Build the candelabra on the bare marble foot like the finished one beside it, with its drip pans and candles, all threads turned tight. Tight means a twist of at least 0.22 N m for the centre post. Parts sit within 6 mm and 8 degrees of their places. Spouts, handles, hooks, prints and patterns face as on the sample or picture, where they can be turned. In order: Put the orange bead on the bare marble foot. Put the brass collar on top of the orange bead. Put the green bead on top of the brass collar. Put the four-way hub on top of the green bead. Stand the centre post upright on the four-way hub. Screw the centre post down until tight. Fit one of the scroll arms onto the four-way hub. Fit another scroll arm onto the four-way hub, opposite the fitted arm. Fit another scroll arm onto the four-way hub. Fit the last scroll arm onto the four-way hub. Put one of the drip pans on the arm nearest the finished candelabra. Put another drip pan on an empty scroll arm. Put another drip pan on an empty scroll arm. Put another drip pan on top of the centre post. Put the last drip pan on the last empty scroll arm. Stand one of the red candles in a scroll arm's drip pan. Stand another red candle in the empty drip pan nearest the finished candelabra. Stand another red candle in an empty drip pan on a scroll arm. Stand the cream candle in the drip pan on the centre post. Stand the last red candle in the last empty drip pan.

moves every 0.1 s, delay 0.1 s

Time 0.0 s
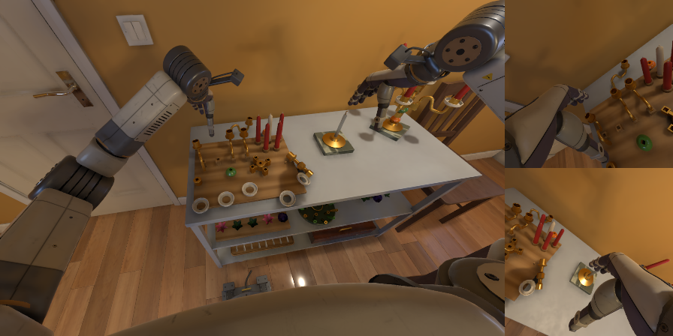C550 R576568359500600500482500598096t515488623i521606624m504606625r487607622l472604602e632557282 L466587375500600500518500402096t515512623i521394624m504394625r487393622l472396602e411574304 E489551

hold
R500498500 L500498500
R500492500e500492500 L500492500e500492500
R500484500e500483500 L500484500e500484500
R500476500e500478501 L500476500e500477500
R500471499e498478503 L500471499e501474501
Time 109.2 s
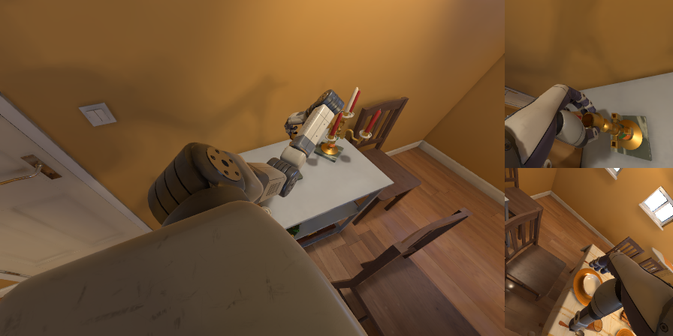C549 R638568187500600500592500539096t515488623i521606624m504606625r487607622l472604602e575557115 L549631415500600499566500425023t516473624i524435626m506434625r490460564l479461558e516611335 E566550

L499500500500557499500r500500497l501500497
L499500500500558499500r500500497
L499500500500557499500t498493498i500503499r500500497l500500498
L499500500500558500500r500500497l500500498
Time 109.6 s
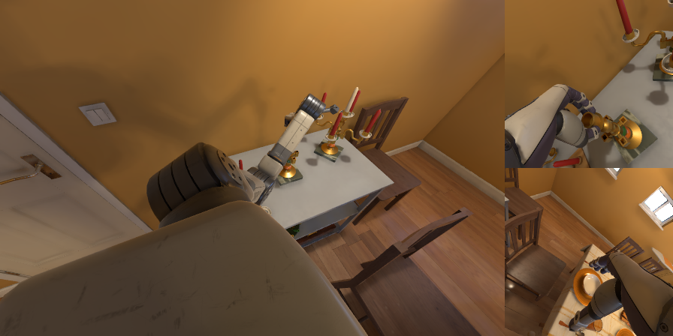C549 R638568188500600500592500540096t515488623i521606624m504606625r487607622l472604602e576557115 L549631415500600499496499400023t517473624i523436625m506434625r490460561l479461555e498619335 E566550

L499500501500559500500
L499500501500558499500
L499500501499558499500r499499498l500499499
L499500501499558499500
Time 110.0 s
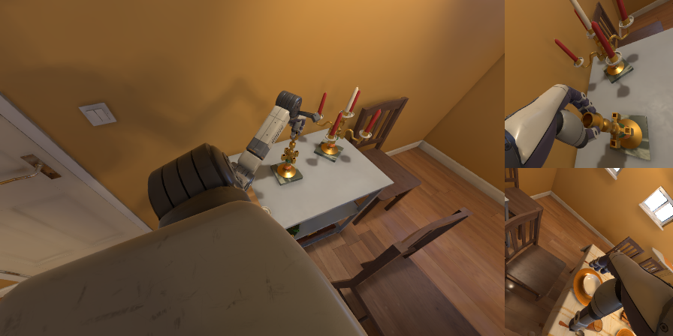C549 R638568188500600500592500540096t515488623i521606624m504606625r487607622l472604602e576557116 L549631415499600500426499432023t516473624i524436625m506434625r490460559l479461554e484615342 E566550

L499500502499558499500
L500500502499558498500t497492499r500498499l500499499
L500500502499557498500
L500500502500558499500
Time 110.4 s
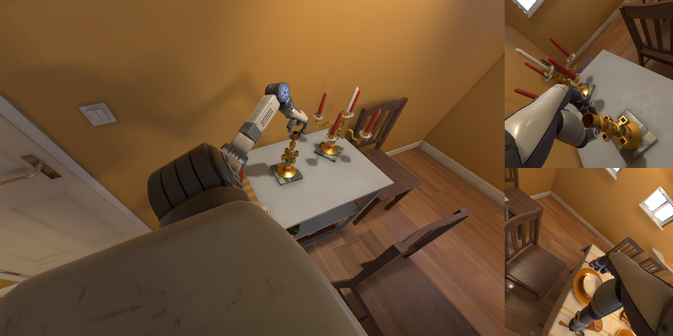C549 R638568188500600500592500539096t515488623i521606624m504606625r487607622l472604602e576557116 L549631415499600500400499504023t516473625i524436625m506435625r490458557l478459552e483603354 E566550

L501500502500556499500
L501500502499550499500
L501500501499541500500
L501500500499536500500
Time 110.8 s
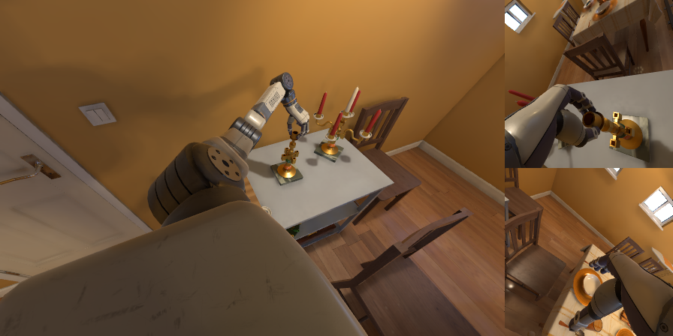C549 R638568188500600500592500539096t515488623i521606624m504606625r487607622l472604602e576557115 L549631415500600500424500565023t515473625i524435625m506435625r490457557l478459552e496586363 E566550

L500499500500526500500
L500499500
hold
hold
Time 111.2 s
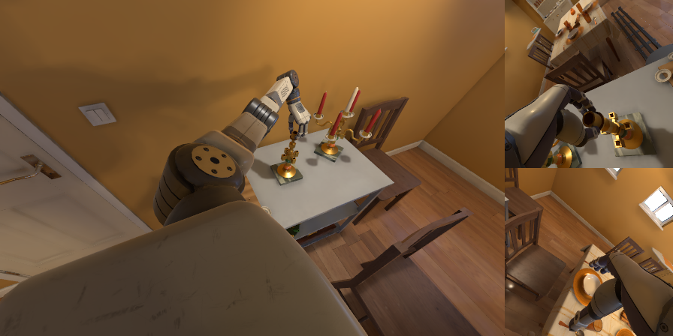C549 R638568188500600500592500540096t515488623i521606624m504606625r487607622l472604602e576557115 L549631415500600500441500581023t515473625i524435625m506435625r490457557l478459552e504577365 E566550

L500500500500497500500t498493498m500501499
L501500500500493500500t499497499i500502500m500501500
L501500500500481500500t500501500i500499500m500499500
L501500500500468500500t501503500i500497500m500498500
